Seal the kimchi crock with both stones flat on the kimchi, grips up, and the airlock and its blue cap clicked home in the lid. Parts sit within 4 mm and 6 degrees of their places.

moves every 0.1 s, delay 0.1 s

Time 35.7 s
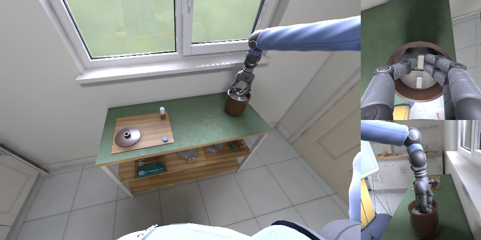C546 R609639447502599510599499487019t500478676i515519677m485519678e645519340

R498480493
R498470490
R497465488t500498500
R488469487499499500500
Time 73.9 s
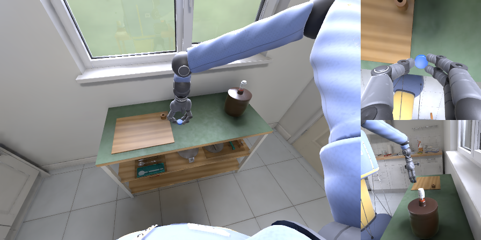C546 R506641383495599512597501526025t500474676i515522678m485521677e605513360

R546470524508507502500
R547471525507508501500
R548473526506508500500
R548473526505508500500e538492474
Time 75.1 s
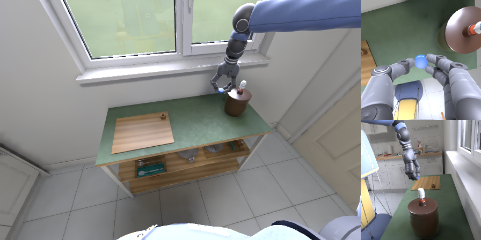C546 R568610418500599516600502492025t500474676i515522678m485521677e646502333

R550481529492506499500e491491503
R550483529492506500500e484484505
R550486528494505500500e483487507
R548488528496504499500e485497510
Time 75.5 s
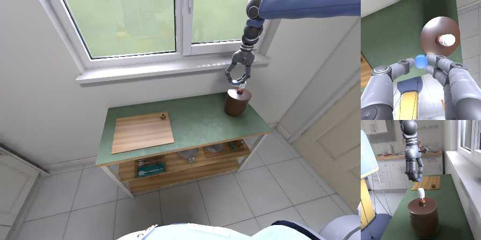C546 R590603431499600504598501482025t500474676i515522678m485521677e643497332

R543496523497503499500
R533504518498503499500
R518509510
R506511503
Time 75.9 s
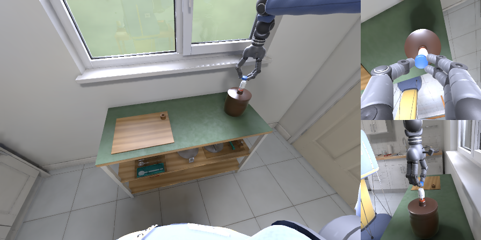C546 R607603440499600499597501478025t500474676i515522678m485521677e639497336

R499508499
hold
hold
hold
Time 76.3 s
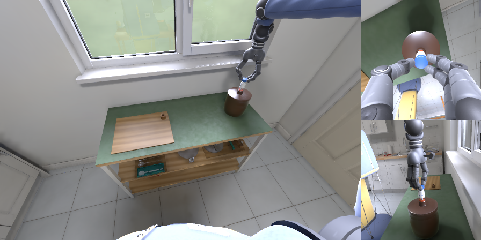C546 R607606440500600499598500478025t500474676i515522678m485521677e639499337

hold
R499497498501500500500
R498496497
R498498497
R498501498i500490496
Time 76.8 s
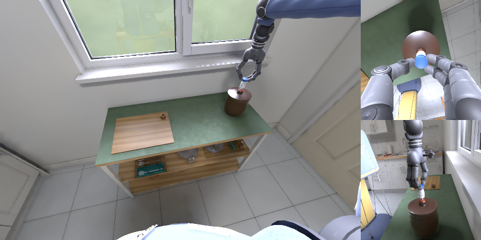C546 R607605440500600500598500478025t500474676i515522678m485521677e640499336

R499504499
R499505499
R499505499
R499505499
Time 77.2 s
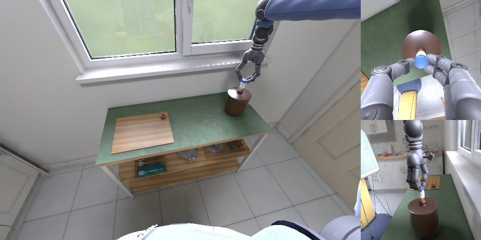C546 R607608440500600500598500478025t500474676i515522677m485520677e640500336

R499504499
R499502499
hold
R499501499
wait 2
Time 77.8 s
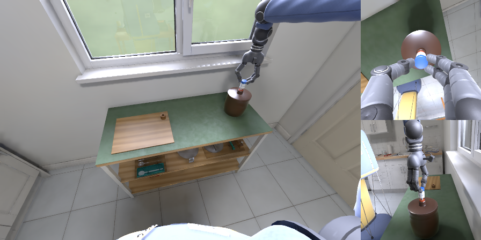C546 R607609440500600500598500478025t500474676i515522677m485520677e640501337

Rt500521492i500483494m500485495
R499501499t500533484i500473488m500475489
R499504499t500537481i500470486m500472487
R499508499m500472487
R499510499i500470487m500472488
R499512499
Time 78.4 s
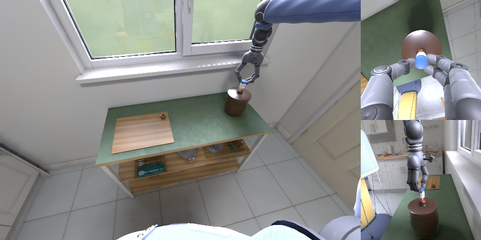C546 R607610440500600500598500478022t500476675i515521677m485520677e641502337

R499514499i500471488
R499515499
hold
hold
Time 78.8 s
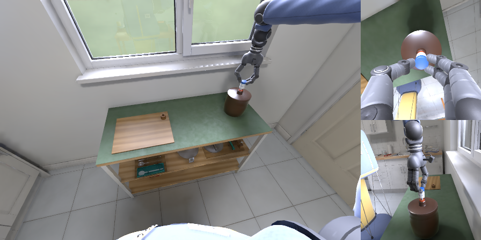C546 R608611441500600501598500478022t500476675i515522677m485520677e641502338

R500507499
R500499498
R499497498
R499496498
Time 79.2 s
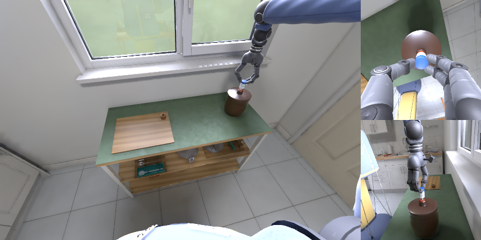C546 R608610441500600500598500478022t500476675i515522677m485520677e640502338

R499496498
R499496498
hold
hold
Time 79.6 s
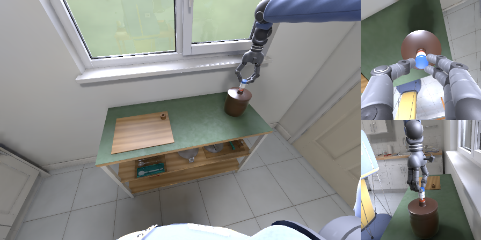C546 R607609440500600500598500478022t500476675i515522677m485520677e640501337

R499498499t500528488i500476491m500478491
R499499499t500510497i500492498m500492498
Rt500499500i500501500m500501500
Rt500498500i500502500m500502500
Rt500498500i500503500m500503500
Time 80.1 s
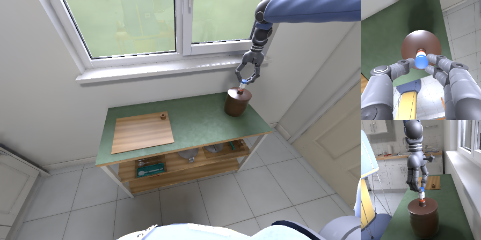C546 R607609440500600500598500478027t500474675i515524678m485522677e641501337

Rt500497500i500504500m500504500
Rt500494500i500507500m500509500
Rm500509500
R498496498t500495501i500505500
R498488498t500493501i500508500m500508501
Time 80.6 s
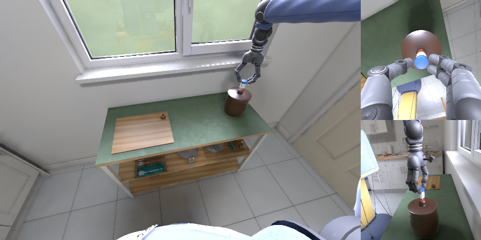C546 R607610440500600500598500478040t500468676i515530678m485530677e641501337

R499478497501500500500e497490498
R498465492505500499500
R496457482509500498500t500498500m500502500
R493459468513499497500
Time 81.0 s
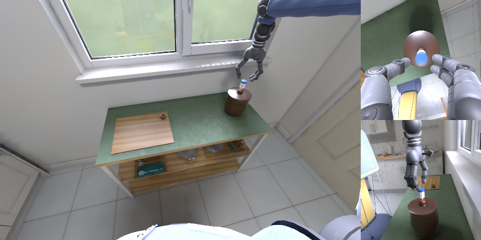C546 R607602439500600503597500478053t500462676i515538678m485537678e642497333

R490465459516499496500
R489474457516500497500
R490482459513500498500e533501461
R492492469507500498500
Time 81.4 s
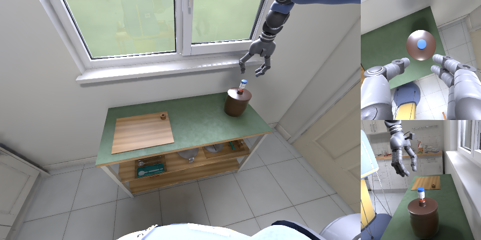C546 R604587425505597525598500478055t500461676i515538678m485538678e659492314

R494496479503500499500
R496499490
hold
hold
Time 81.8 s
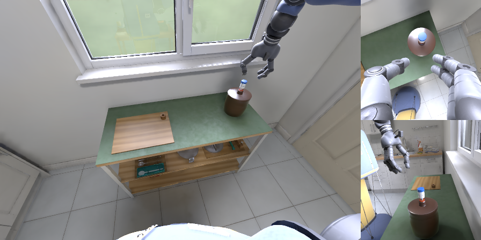C546 R602585416507594533598500478055t500461676i515538678m485538678e665492306

hold
hold
hold
hold
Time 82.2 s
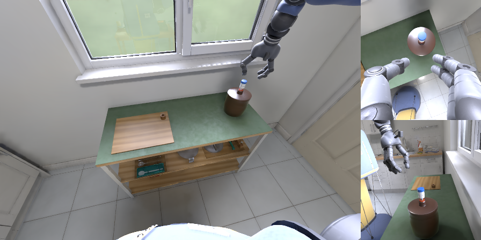C546 R602585416507595532598500478055t500461676i515538678m485538678e665492306

hold
hold
hold
hold
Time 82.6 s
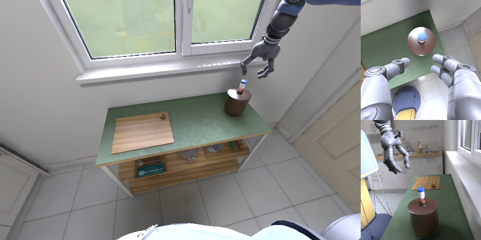C546 R602585416507595532598500478055t500461676i515538678m485538678e665492306

hold
hold
hold
hold
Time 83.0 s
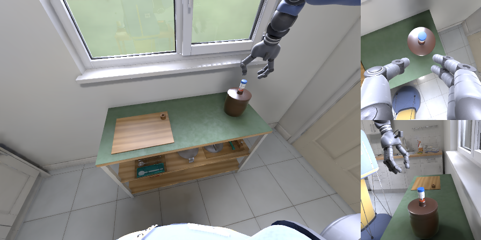C546 R602585416507595532598500478055t500461676i515538678m485538678e665492306

done
